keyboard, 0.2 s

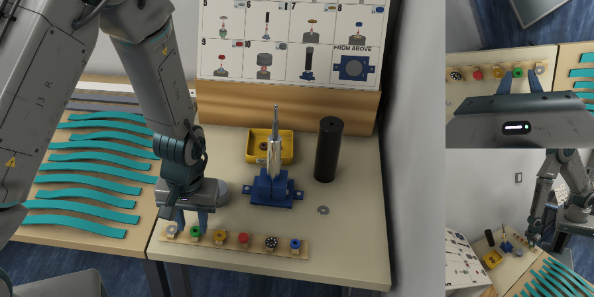R -95 722 558, 1 100 1, -98 0 18, 34. Base. Camera 762, -3 68 73, 100 5 0

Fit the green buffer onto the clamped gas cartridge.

> d4 f14 w2
